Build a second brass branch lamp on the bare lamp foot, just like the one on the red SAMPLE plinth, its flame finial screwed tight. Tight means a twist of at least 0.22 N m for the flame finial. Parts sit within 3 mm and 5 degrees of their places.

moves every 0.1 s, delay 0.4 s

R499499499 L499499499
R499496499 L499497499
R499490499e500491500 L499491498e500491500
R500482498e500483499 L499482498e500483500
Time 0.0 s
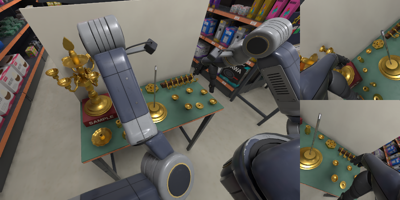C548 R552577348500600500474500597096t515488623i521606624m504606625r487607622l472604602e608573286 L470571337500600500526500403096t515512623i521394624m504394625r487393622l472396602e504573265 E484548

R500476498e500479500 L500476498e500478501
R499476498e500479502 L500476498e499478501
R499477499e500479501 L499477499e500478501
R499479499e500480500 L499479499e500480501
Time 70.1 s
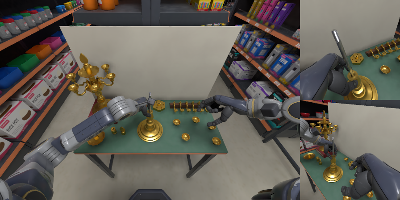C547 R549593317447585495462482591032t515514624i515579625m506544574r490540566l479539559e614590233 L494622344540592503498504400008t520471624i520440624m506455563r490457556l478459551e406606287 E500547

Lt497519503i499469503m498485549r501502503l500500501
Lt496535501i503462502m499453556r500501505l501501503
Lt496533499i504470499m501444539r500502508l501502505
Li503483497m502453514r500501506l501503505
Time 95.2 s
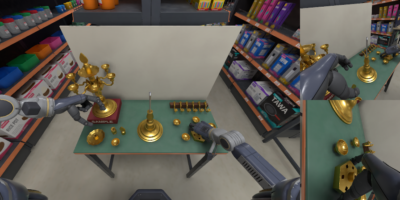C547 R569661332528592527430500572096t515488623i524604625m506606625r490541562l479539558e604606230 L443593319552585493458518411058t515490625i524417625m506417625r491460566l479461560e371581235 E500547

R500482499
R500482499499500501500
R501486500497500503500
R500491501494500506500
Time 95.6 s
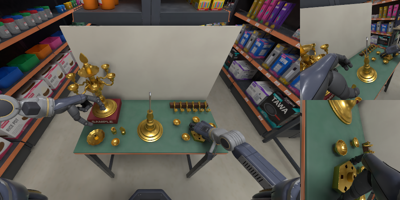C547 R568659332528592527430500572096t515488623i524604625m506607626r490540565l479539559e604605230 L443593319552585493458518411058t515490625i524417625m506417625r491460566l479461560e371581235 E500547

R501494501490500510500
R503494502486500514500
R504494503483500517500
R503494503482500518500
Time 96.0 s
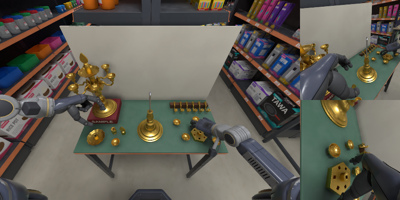C547 R569653333525594524431500572096t515488623i524604625m506607626r490540566l479539559e607602232 L443593319552585493458518411058t515490625i524417625m506417625r491460566l479461560e371581235 E500547

R503495503482501518500
R503496502483501518500
R502496502486500516500
R501498501489500512500
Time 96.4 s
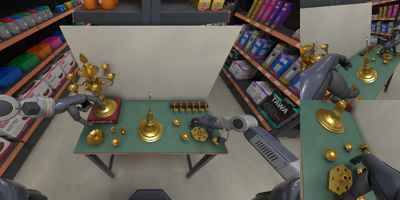C547 R569651333503600502430500572096t515488623i523604625m506607626r490540566l479539559e612596240 L443593319552585493458518411058t515490625i524417625m506417625r491460566l479461560e371581235 E500547

R501503500492500508500
R501510500496500504500
R500510499
R500505499
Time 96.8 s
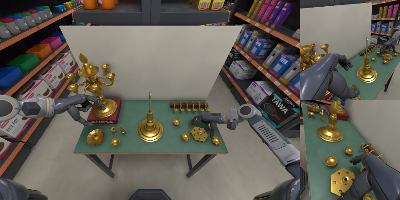C547 R569649333478595480431500572096t515488623i523604625m506607626r490540566l479539559e611596250 L443593319552585493458518411058t515490625i524417625m506417625r491460566l479461560e371581235 E500547

hold
R500500499500500500500
hold
R499505499t500505502i500495501m500495500
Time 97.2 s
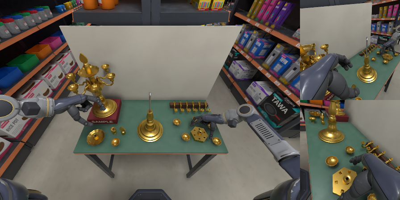C547 R569652333473593474431500572096t515488623i523604625m506607626r490540566l479539559e610597253 L443593319552585493458518411058t515490625i524417625m506417625r491460566l479461560e371581234 E500547

R499514499i500495501
R499520498t500504501i500497500
R500519499t500506501m500496500e496504503
R500512499t499505500m500496500
Ri501508498m500496500
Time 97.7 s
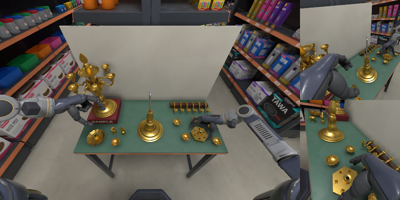C547 R569654333473593474431500572096t515490624i523600626m506604626r490540566l479539559e609598254 L443593319552585493458518411058t515490625i524417625m506417625r491460566l479461560e371581235 E500547

R500501499t499498500m500496500
Rm500495500
hold
R500500499m500495500
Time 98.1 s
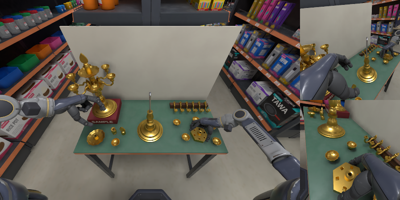C547 R569661333473593474431500572088t515495624i523597627m506599626r490540566l479539559e607600254 L443593319552585493458518411058t515490625i524417625m506417625r491460566l479461560e371581234 E500547

Rt501500500m500495500
Rm500495500
Rt500506501i500497501m500497500
Rt500519503i499491502m499491499r500500498l500501498
Rt501531503i499485503m499485499r500500497l500500497
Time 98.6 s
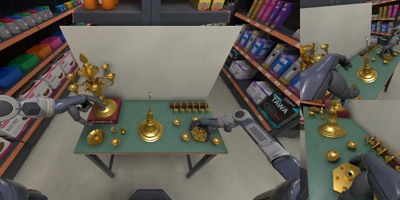C547 R569661333473593474431500572092t515492624i524604625m507594625r490540566l479539559e607600254 L443593319552585493458518411058t515490625i524417625m506417625r491460566l479461560e371581235 E500547

Rt501532502i499486503m499483499l501500497
Rt501531501i499489502m500480498r500500497l501500497
Rr500500497
Rl500500498
Rr500500497l500500498
hold
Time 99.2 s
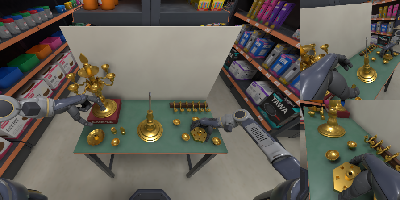C547 R569661333473593474431500572082t515498626i523596627m506594625r490540563l479539557e607600254 L443593319552585493458518411058t515490625i524417625m506417625r491460566l479461560e371581235 E500547

Rr500501497l500501498
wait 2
R499489500r499501499l500501499
R498477500
R494464502
R488453503t502529500i500492501m500479497r500501499l500501499e510482505
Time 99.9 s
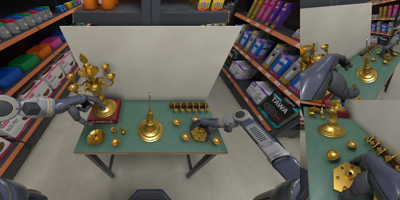C547 R569661333473593474431499572082t515498626i523596627m507594625r490541558l479540552e607601254 L443593319552585493458518411058t515490625i524417625m506417625r491460566l479461560e371581235 E500547

R477454505t501516496i500494499m500493499e509481512
R467454509t502525489i500477494m499480497r500501499e507480519
R469462508t499505499i501513497m500499503r500498510l501497509
R484480503t498497502i501515498m500499503
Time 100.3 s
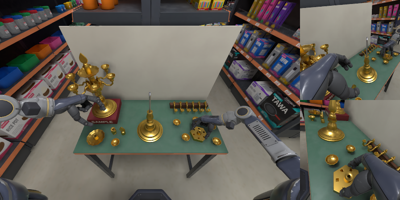C547 R567653333473593474431499572052t515517627i522587629m506581624r490542557l478541551e609598253 L443593319552585492458518411058t515490625i524417625m506417625r491460566l479461560e371581234 E500547

R497495500500500500500t498490504i501510499m501500503
Rt499499501i500502499m500496500
R500499499t500504500i500497500m500494500
Ri500495500m500494500
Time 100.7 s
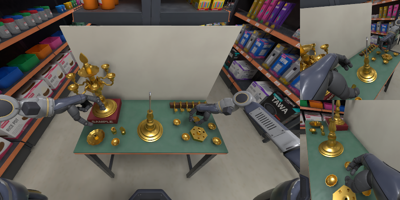C547 R556633337473593474431500572011t517542620i523573626m506564623r490542558l478541552e613589260 L443592319552585493458518411058t515490625i524417625m506417625r491460566l479461560e371581235 E500547

R500500499t500504500i500496500m500495500
Rt500504500i500496500m500494500
Ri500495500m500494500
Rt500504500m500494500
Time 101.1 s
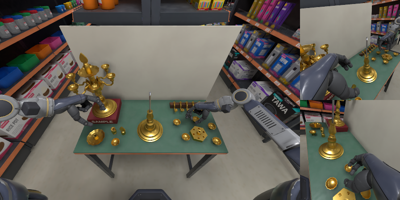C547 R555632337473593474431500572026t515535624i524588626m506565625r490540566l479539560e613589260 L443592319552585493458518411058t515490625i524417625m506417625r491460566l479461560e371581235 E500547

Rt500503500i500495500m500494500
Ri500495500m500495500
Ri500494500
Ri500494500
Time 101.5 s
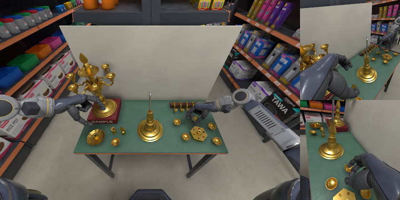C547 R555632337473593474431500572015t515540625i524582626m506557626r490540566l479539560e613589260 L443592319552585493458518411058t515490625i524417625m506417625r491460566l479461560e371581235 E500547

Rt500496500i500487500m500506499
R507506497t500484500i500495500m500515500
R515514495500501500500t500476499i500507499m500525500
R522521494500502500500t500472500i500519500m500526500
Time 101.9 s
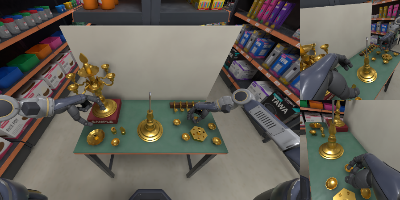C547 R555632337473593474431500572007t515542625i524575626m506552626r490540566l479539560e613589260 L443592319552585493458518411058t515490625i524417625m506417625r491460566l479461560e371581234 E500547

R526525493t500471500i500525500m500525500
R522523493500501500500t500472499i500526500m500527499
R515519495500501500500t500478498i500519499m500524499e499505493
R509519497t500486498e498505497
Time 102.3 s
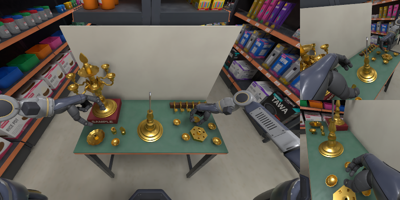C547 R558635336473593474431500572023t515529625i524568626m506566626r490540566l479539560e613591258 L443592319552585493458518411058t515490625i524417625m506417625r491460566l479461560e371581234 E500547

R504521499i500506499e495507500
R500515499e496506501
Re499502500
R500500499
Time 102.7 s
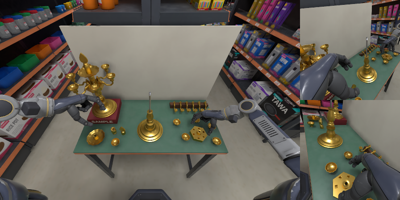C547 R567645334472593475433500574090t515495624i524600626m507599626r490540566l479539560e611595253 L443592319552585493458518411058t515490625i524417625m506417625r491460566l479461560e371581235 E500547

hold
hold
hold
hold
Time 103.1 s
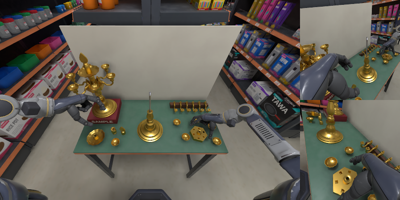C547 R568651334473593475433500574096t515488623i524605625m507606625r490540566l479539560e610597253 L443592319552585493458518411058t515490625i524417625m506417625r491460566l479461560e371581235 E500547

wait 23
R499510500t500509501i500495500m500494500
R499520500500501501500
R499521499m500494500
R500516499t500505500m500494500
R500509499t500501500i500503498m500494500
Ri500508498m500494501
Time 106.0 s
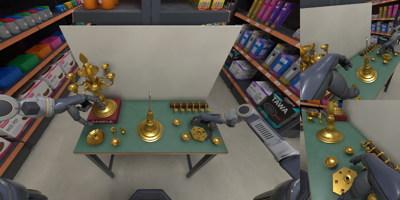C547 R568653334473593475433500574096t515490624i524603625m507605625r490540566l479539560e610598254 L443592319552585493458518411058t515490625i524417625m506417625r491460566l479461560e371581235 E500547

Rm500494500
Rt500504500m500499500
Rt500516502i500497501m500494500r500500499l500501499
Rt500529501i500489503m500488500r500500497l501500497
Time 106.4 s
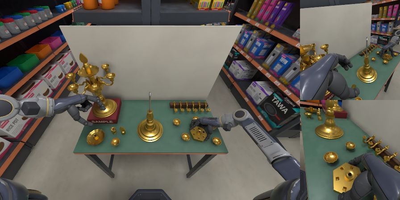C547 R568660334471592475433500574085t516496624i524597627m506596625r490540566l479539560e607601254 L443592319552585493458518411058t515490625i524417625m506417625r491460566l479461560e371581235 E500547

Rt501537499i499484504m499483499
R499499500501500500500m499481498r500500497l501500497
Rt501534498r500500497l501500497
hold
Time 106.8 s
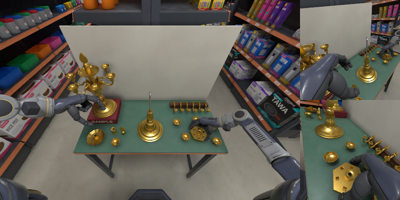C547 R568660334472593475433500574087t516497624i523602625m507595625r490540566l479539560e607601254 L443592319552585493458518411058t515490625i524417625m506417625r491460566l479461560e371581235 E500547

Ri500491502r500500497l500500498
R499498500l500500498
R499497500r500501497
R499494500l500501498
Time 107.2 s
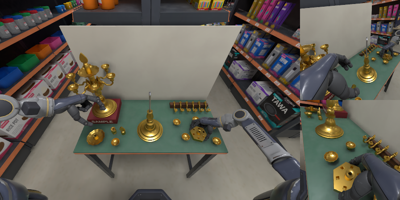C547 R568660334472593475433500574081t516500625i523596627m506595625r490540562l479539556e607601254 L443592319552585493458518411058t515490625i524417625m506417625r491460566l479461560e371581235 E500547

R499491500
R499489500i500490502r500501498e504493501
R500488500
R500490499l500501499
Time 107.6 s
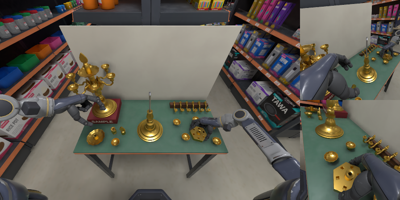C547 R568660334472593475433500574081t515500625i523597627m506595625r490540559l479539553e607601253 L443592319552585493458518411058t515490625i524417625m506417625r491460566l479461560e371581235 E500547

Rt504533498m501480498r499501499
Ri499497500m501477497
Rt502524496i499496500m500485498r499501499l500501500
Ri500498500m500484498r500501500 L502501500t500504500i500496500m500495500
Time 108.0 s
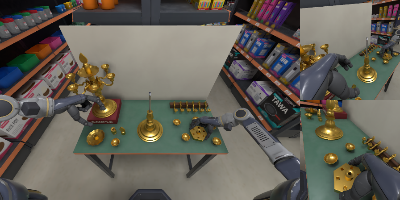C547 R568658334472593475433500574080t514500625i524596627m505595625r490541557l479540552e608600253 L443592319552585493458518411058t515490625i524417625m506417625r491460566l479461560e371581234 E500547

Rt501513500i500505499m500491500r500500502l500500501 L513503501497502500500t500512500i500487500m500487500
R500499500t500492501i501517497m500504501r500498506l501498505 L526505503494504500500t501518500i500480500m500479500
R500492500t500481499i501520496m501512500l500499505 L541509505492505501500t500518498i500482499m500482500e495485544
R500486499t500476497i501520496m501515500r500499507l500499504 L553512504491505501500e498482554
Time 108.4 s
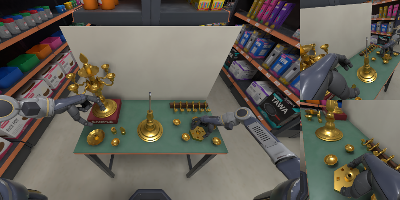C547 R568656334471593476433499574062t515511626i523585629m506592625r490542556l478541551e608599253 L443593319552585493458518411058t515490625i524417625m506417625r491460566l479461560e371581235 E500547

R501487498500503500500t500482496m500511499 L560514501491505501500t500505499e505484561
R501492498500508501500m500504500r500499503l501500502 L563516498492504501500e513486564
R502495498499513502500m500500499r500500502 L563518495493501501500
R503496498499518502500t500499500i500501500l501500502 L562519494495499501500
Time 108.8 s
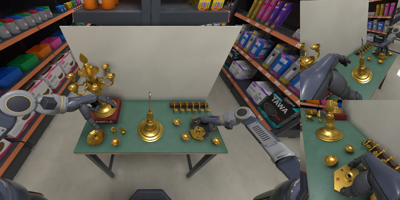C547 R568655334472593476433499574074t515505626i523592628m506596626r490541561l478540555e609599253 L454595320551584483454510412095t515507624i524397625m506397625r491460566l479461560e370577246 E500547

R504496497500522502500 L562520495498496500500
R504497496500524503500e497505471 L561522497500494500500
R504497496499525503500l500499501 L559524501501492499500
R504498496499525503500 L558526506502491498500
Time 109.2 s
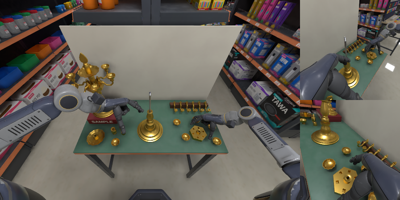C547 R568651334468592478442499582096t515488623i524605624m506607626r490540565l478540558e610598248 L481602319548582469449498414096t515512623i524394624m506394625r491460566l479461560e375571273 E500547

R503499497500525503500 L556529511502491498500
R502501497500525503500 L554530515502491498500e555535521
R502502497499524503500 L553531518502492498500e555529515
R501503498499522503500 L552531520501492498500e555526509
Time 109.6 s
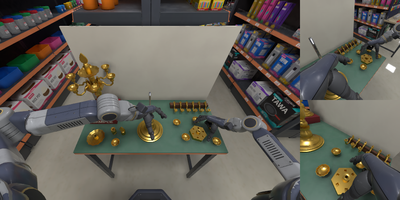C547 R570650333459591491475498597096t515487623i524606624m506606625r490540566l479540559e608601236 L508613318550582471455495411096t515512623i524394624m506394625r491460566l479461560e392574296 E500547

R501503499499518502500 L551531520501492498500e554523504
R500502499500513501500 L548532519501493498500e552520500
R500501499500507501500 L538532515501493498500e543517496
L527531511501494498500
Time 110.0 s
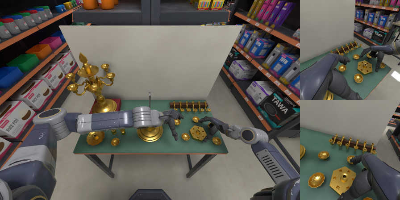C547 R571650333454588507512499599096t515487623i524606624m506606625r490540566l478539559e603605225 L533625324555581478465498406096t515512623i524394624m506394625r491460566l479461560e416588306 E500547

L514529506
L504526502
L499516501
hold
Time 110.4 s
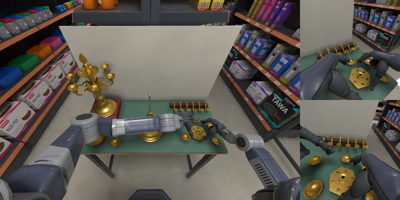C547 R571652333454587516532500595096t515487623i524606624m506606625r490540566l478539559e597610222 L554640332558580484475499403096t515512623i524394624m506394625r491460566l479461560e438596307 E500547

R499499499
hold
hold
hold
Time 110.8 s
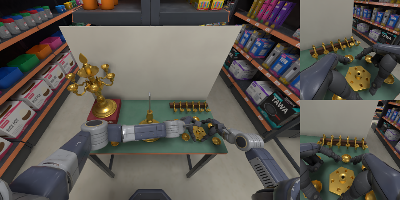C547 R571652333454587516532500595096t515487623i524606624m506606625r490540566l478539559e597610222 L558650333560579486477500403096t515512623i524394624m506394625r491460566l479461560e444601303 E500547

L498499499
R498500499 L497498500
hold
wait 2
Li499500500
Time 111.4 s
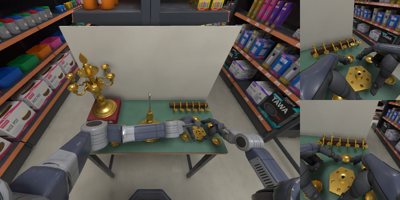C547 R571652333454587516532500595096t515487623i524606624m506606625r490540566l478539559e597610222 L558650334560579486477500403096t515512623i524394624m506394625r491460566l479461560e443602303 E500547

Li497500500m499512501
Li495500500m499543488
Li493500500m500558464
Li494500500m501544455
Lm501520465
hold
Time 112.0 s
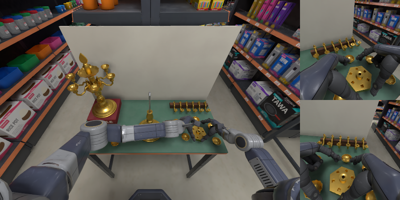C547 R571652333454587516532500595096t515487623i524606624m506606625r490540566l478539559e597610222 L557650334560579486477500403096t515512623i522394624m506401626r491460566l479461560e443602303 E500547

Lm500502493
Lm500500495
hold
hold
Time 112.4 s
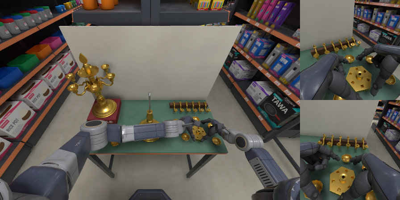C547 R571652333454587516532500595096t515487623i524606624m506606625r490540566l478539559e597610222 L557650334560579486477500403072t515512623i515394624m506455580r491460566l479461560e443602303 E500547

hold
Rm500498501
Ri497500500m499479499
Ri494500500m498456486
Ri493500499m499445462
Ri495500499m501459456
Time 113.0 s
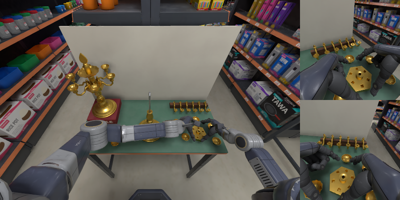C547 R571652333454587516532500595096t515487623i524606624m506606625r490540566l478539559e597610222 L557650334560579486477500403072t515512623i515394624m506456574r491460566l479461560e443602303 E500547

Rm501482468
hold
Ri499500500m500499494
Rm500500496
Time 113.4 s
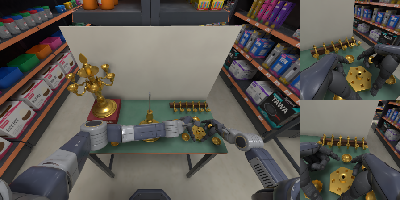C547 R571652333454587516532500595077t515487623i517605624m505553600r490540566l478539559e597610222 L557650334560579486477500403072t515512623i515394624m506456574r491460566l479461560e443602303 E500547

hold
hold
hold
hold
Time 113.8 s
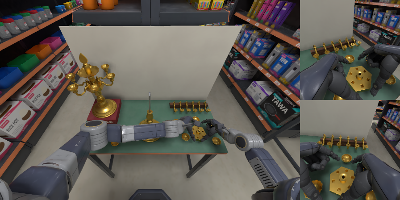C547 R571652333454587516532500595072t515487623i515606623m506543577r490540566l478539559e597610222 L557650334560579486477500403072t515512623i515394624m506456574r491460566l479461560e443602303 E500547

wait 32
R499509499500501499500e506496501
R499518499e508493502
R500513499e505496502
Re502499501
hold
L499499499
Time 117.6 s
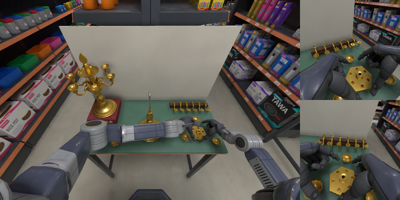C547 R571653333454587516533500594072t515487623i515605623m506544575r490540566l478539559e598609222 L557650334560579486477500403072t515512623i515394624m506456574r491460566l479461560e443602303 E500547

R499499499
hold
hold
hold
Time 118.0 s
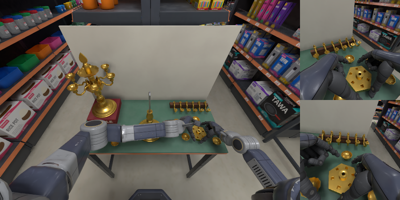C547 R571657333455588516533500594072t515487623i515605623m506544575r490540566l478539559e599608222 L557650334560579486477500403072t515512623i515394624m506456574r491460566l479461560e443601303 E500547

R499506499t500502501i500496502e505495503
R499512499t500505501i500488502e509491505
R499509499i500489501e509492505
Rt500508501i500494500e507493504
Rt500507500i500501500e507493503
Rt500506500e506493503
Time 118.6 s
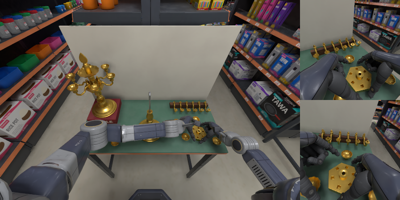C547 R571659333455588516533500594070t515489623i515604624m506544575r490540566l478539559e600607222 L557650334560579486477500403072t515512623i515394624m506456574r491460566l479461560e443602303 E500547

Rt499501500i500496500
Rt500512502i501483501m500500498r500500498l501500499
Rt500525502i501472500m501500497r500500497l501500497
Rt501535499i502465498m501500497
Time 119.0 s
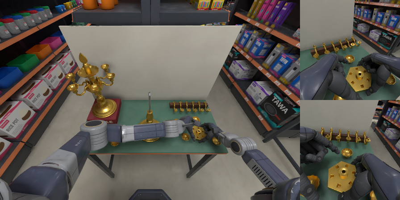C547 R571660333455588516533500594058t516497624i515597625m506544575r490540566l478539559e603604224 L557650334560579486477500403072t515512623i515394624m506456574r491460566l479461560e443601303 E500547

Rm500500497r500500497l501500497
Ri502465497m500500497r500500497l501501497
Rm500500497
Rm500500497r500500497l500500498
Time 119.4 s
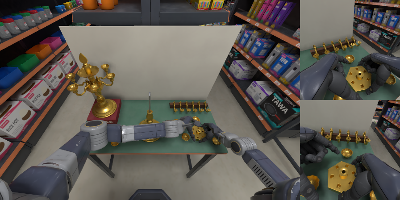C547 R571660333454588516533500594055t515498625i515593625m506544573r490540564l479539558e604603224 L557650334560579486477500403072t515512623i515394624m506456574r491460566l479461560e443602303 E500547

Rm500500497l500500498
Rm500500497r500501497l500500498
hold
Rm500500497r500501498l500501499
hold
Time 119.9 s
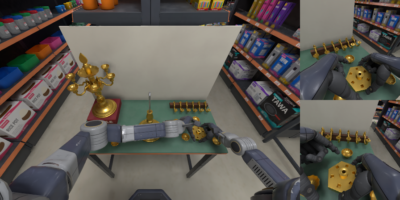C547 R571660333455588516533500594055t515499625i514593625m506544568r490540560l479540554e604603224 L557650334560579486477500403072t515512623i515394624m506456574r491460566l479461560e443602303 E500547

Rm500501498r500501498l500501499
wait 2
R499500497500498500500
R499500496500496500500
R498500495500495500500
R498499495500495500500
